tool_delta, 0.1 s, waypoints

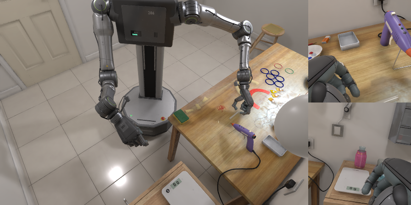R -44 830 415, 52 85 1, 43 -25 -87, 30, tips 19 23 128, 19 88 130, 8 52 89, -12 48 79, -25 47 71. L 574 1031 716, -34 90 -27, -63 0 78, 11, tips 20 -35 128, 21 -77 130, 7 -52 88, -12 -48 79, -25 -46 71. Camera 1052, 0 79 61, 100 0 0

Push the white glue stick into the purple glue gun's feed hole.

R500500500500499500501t500500500i500500500m500500500r500500500l500500499 L498501506500500501498t500500500i500501500m501500500r500500499l500500500
